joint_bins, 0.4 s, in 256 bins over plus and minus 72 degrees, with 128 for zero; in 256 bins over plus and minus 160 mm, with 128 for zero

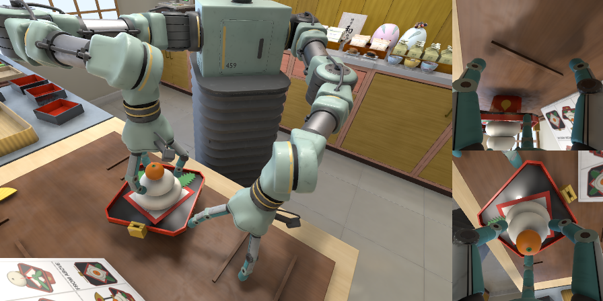R joints 102 56 -99 113 -118 107 -63, 449 -293 153, 0 0 -100, -9 -100 0, 77, tips 0 -46 146, 41 24 146, -39 25 146. L joints 83 -10 -93 38 -99 87 31, 575 -151 60, -12 -36 -93, 97 17 -19, 142, tips 0 82 147, 71 -41 147, -72 -43 146. Torso joints 332. Base. Camera 825 -236 515, -75 20 -63, 22 97 5

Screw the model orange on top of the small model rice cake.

128 128 130 128 128 131 143 99 128 137 128 120 123 128 135 122 129 128 128 128 128 128 128 128 255 128 128 128 128 128 128 128 128 128 128 128 128 128
